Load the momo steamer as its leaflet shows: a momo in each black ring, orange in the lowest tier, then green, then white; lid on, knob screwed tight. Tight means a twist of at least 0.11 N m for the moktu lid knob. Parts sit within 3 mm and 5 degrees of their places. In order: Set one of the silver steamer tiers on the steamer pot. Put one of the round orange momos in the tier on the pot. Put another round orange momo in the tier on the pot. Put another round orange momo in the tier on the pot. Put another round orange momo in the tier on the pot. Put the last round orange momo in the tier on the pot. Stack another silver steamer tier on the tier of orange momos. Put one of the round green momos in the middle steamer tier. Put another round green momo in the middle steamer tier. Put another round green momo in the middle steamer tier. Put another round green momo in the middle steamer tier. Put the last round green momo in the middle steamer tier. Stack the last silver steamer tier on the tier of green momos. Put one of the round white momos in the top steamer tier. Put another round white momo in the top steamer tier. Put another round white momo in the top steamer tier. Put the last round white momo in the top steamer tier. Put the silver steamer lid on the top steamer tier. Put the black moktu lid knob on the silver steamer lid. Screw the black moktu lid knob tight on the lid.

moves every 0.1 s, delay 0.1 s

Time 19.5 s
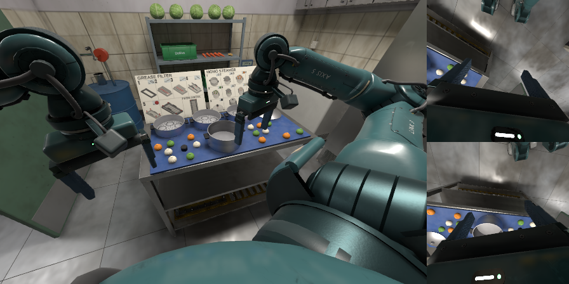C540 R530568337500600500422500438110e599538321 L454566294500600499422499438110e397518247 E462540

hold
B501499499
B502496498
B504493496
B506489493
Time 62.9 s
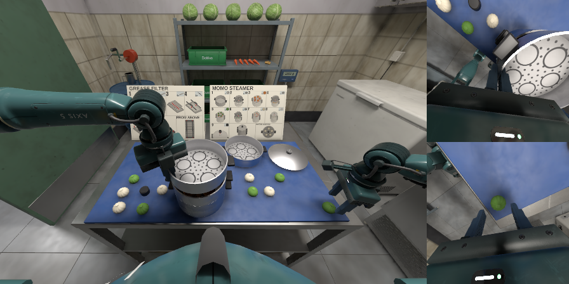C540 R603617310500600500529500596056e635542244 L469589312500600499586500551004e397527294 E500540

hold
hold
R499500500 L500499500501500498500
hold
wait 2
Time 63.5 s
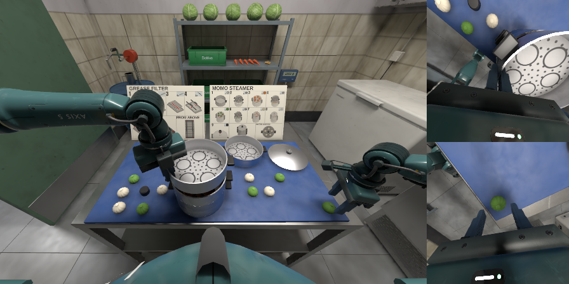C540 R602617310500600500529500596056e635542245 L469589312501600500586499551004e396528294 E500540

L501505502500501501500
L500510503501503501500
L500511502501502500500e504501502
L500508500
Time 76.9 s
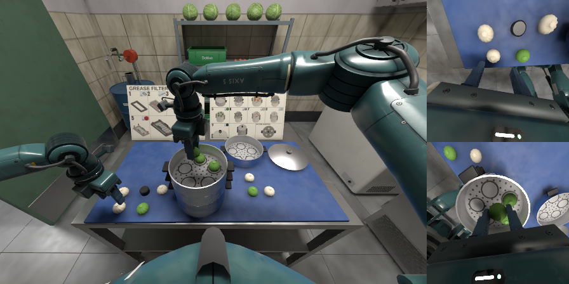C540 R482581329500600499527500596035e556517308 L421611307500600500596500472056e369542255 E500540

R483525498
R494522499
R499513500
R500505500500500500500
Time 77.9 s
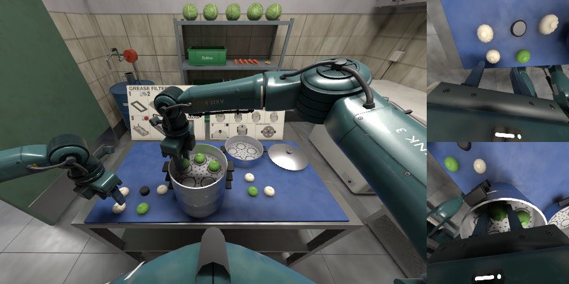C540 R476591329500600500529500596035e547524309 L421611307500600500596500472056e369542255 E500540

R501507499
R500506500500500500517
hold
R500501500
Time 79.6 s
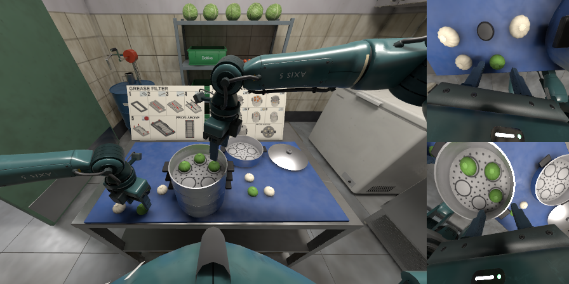C540 R507575327494600506550498586056e579513303 L439619308500600500596500472056e376543273 E500540

R550517498501511502500
R546523498501510503500e541512479
R539532498500508502500
R531539498500506501500
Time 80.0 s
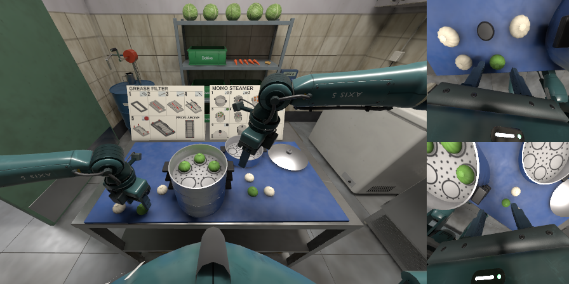C540 R529584327491599509564499577056e601517294 L439619308500600500596500472056e376543273 E500540

R522546498500505501500
R514549498500503501500
R507546499e501517504
R503540500e497514506
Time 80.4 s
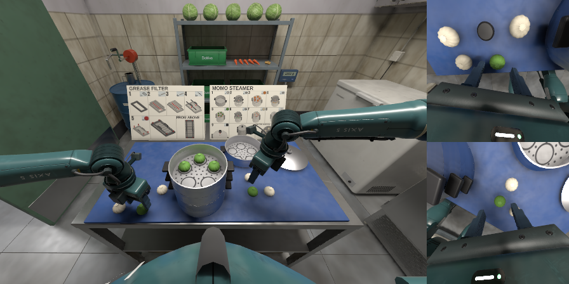C540 R537604326490599509568501573056e609527291 L439619308500600500596500472056e376543273 E500540

R501530500501500500500
R500521499
R500512499
hold
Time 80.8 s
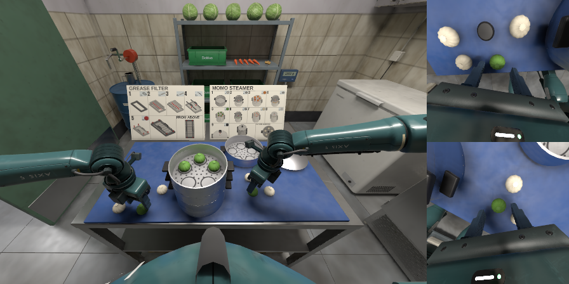C540 R538616326490599510568500573056e607533293 L439618307500600500596500472056e376543273 E500540

hold
hold
L499508501
L499515502
L500518501
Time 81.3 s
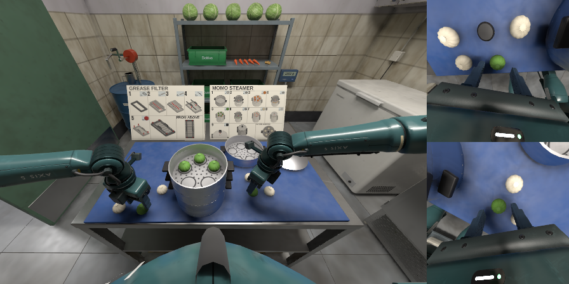C540 R538617326490599510568500573056e607533293 L439620308500600500596500472056e376544273 E500540

L500517500500500500492
L500514500
L500509500
L500504500
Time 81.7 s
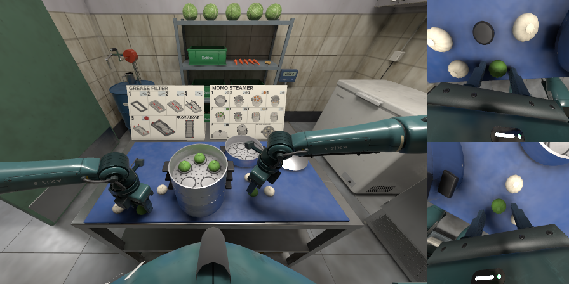C540 R538617326490599510568500573056e607533293 L439627308500600500596500472048e377547274 E500540

hold
hold
L500500500500500500486
hold
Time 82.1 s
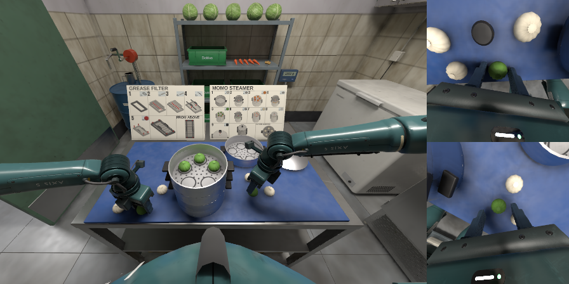C540 R538617326490599510568500573056e607533293 L439628308500600500596500472048e377547274 E500540

hold
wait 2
L500500500500500500497
hold
hold
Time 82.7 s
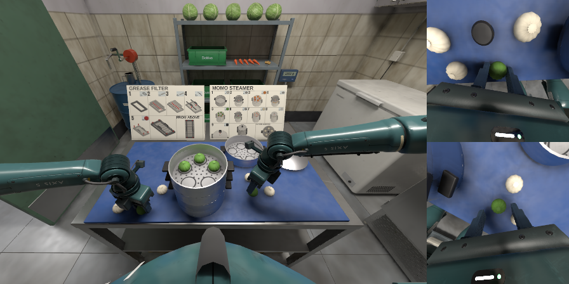C540 R538617326490599510568500573056e607533293 L439628308500600500596500472035e377547274 E500540

L500488500
L500474500
L502462500e497485496
Re500499500 L505455500500501500500e499481498
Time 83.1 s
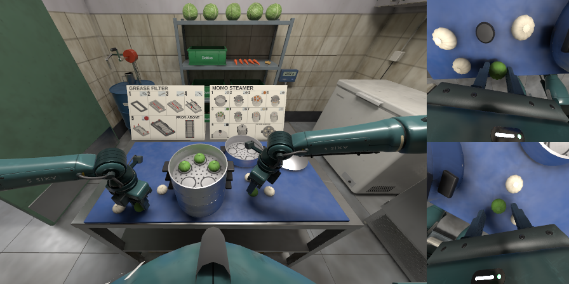C540 R538617326490599510568500573056e607533293 L439620308500600500596500472035e376545273 E500540

L510452501500502500500
L515452502499503500500
L521453502499505500500
L527456503500506500500
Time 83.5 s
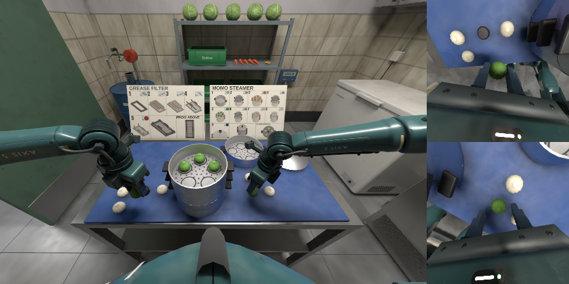C540 R538617326490599510568500573056e607533293 L444599309500600500595500468035e377537274 E500540

L533461504500507500500
L538465505499509500500e528478530
L542471505499509500500e533478531
L545477505500510500500e536482530
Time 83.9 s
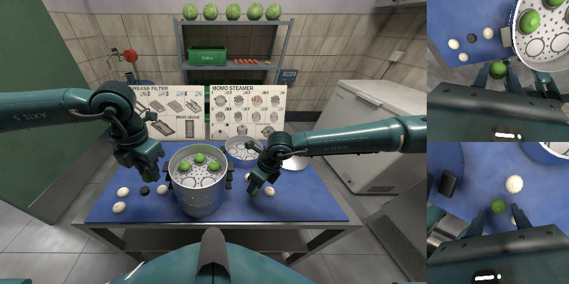C540 R538617326490599510568500573056e607533293 L459582311500600500590500457035e386529285 E500540

L546491505500510500500e538490529
L544504506500510499500e539498527
L530520504500507499500e527508519
L516532502500504499500e515515512
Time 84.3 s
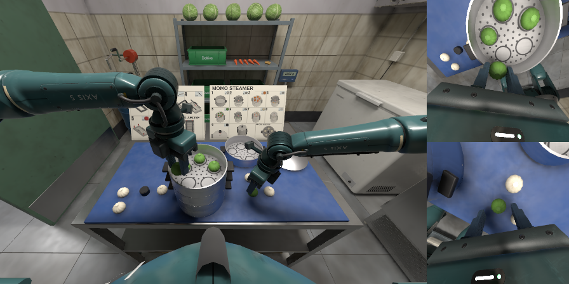C540 R538617326490599510568500573056e607533294 L478581313500600500583500444035e403524298 E500540

L506531501e506514506
L501523501
L500512500501500500500
L500505500
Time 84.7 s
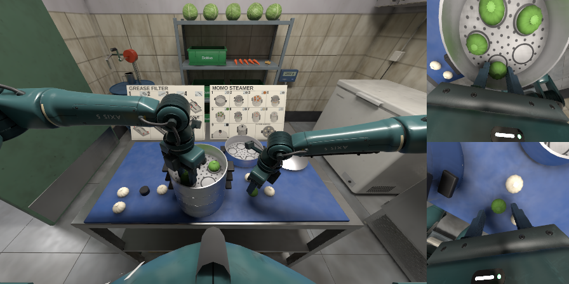C540 R538617326490599510568500573056e607533293 L481592313500600500582500442035e407529302 E500540

L500501500
hold
hold
R501508501 L500503501
R501516501 L500507501
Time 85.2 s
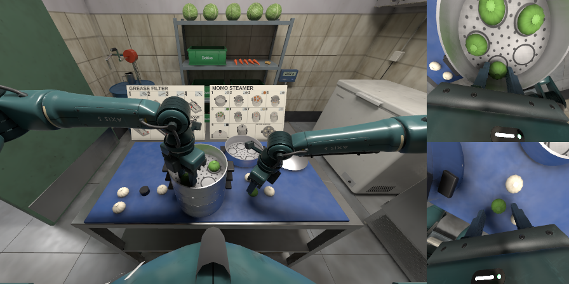C540 R538617326490599510568500573056e607533293 L481593313500600500582500442035e407530302 E500540

R500519500 L500508501
R500518500500500500492 L500506500
R501514500 L500504500
R500510499
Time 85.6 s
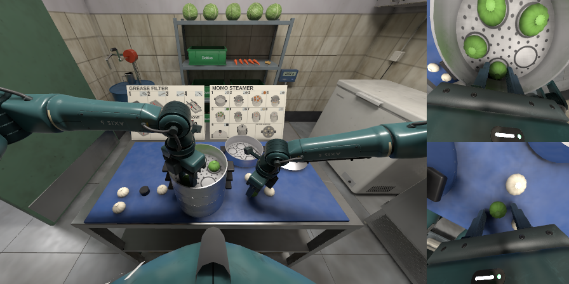C540 R538624326490599510568500573050e606537295 L481596314500600500582500442035e408531302 E500540

R500505500
hold
hold
R500500500500500500486 L500502500500500500517
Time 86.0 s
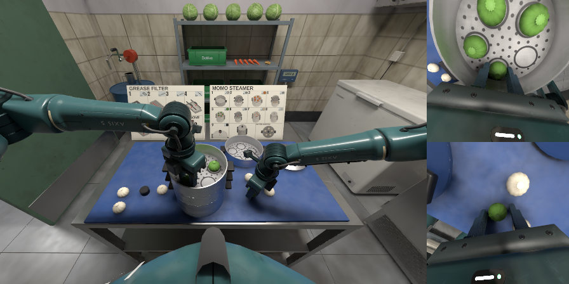C540 R538627326490599510568500573048e606539295 L481596314500600500582500442035e408531302 E500540

hold
hold
hold
hold
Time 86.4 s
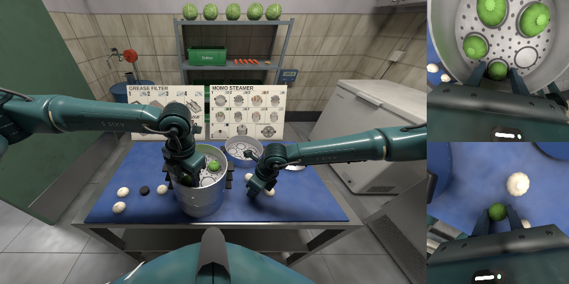C540 R538627326490599510568500573037e606539295 L481596314500600500582500442052e408531302 E500540

hold
R500487500500500500497 L500488500
R499473500 L497475500
R498460500500501500500 L488467501500499500500
R497452500e504475493 L477466503
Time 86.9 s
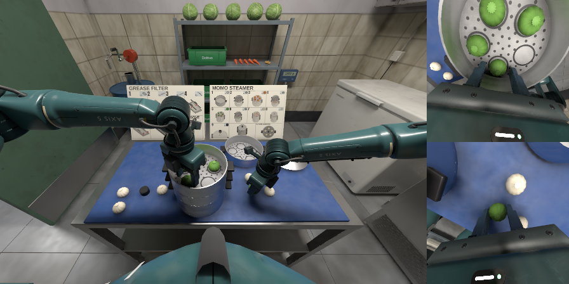C540 R538621326490599510568500573036e607536294 L481591314500600500582500442052e407529301 E500540

R492448499e500474495 L464476505500498500500
R487448497500501500500e496475497 L453490507500497500504
R481450495500502500500e491475500 L449501507499497500500
R475454494500503500500e484474504 L450507507499497501500
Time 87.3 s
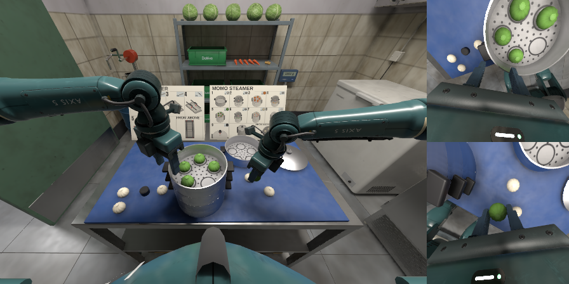C540 R535599325490599510569500572036e607525292 L465581316500600500583500445053e394526292 E500540

R468459492499504500500e477476509 L451512507500497501500
R463464491499505500500 L452516507500497500500
R457471490500505500500 L452519507500497500500
R454479488500505500500 L453522507500498501500
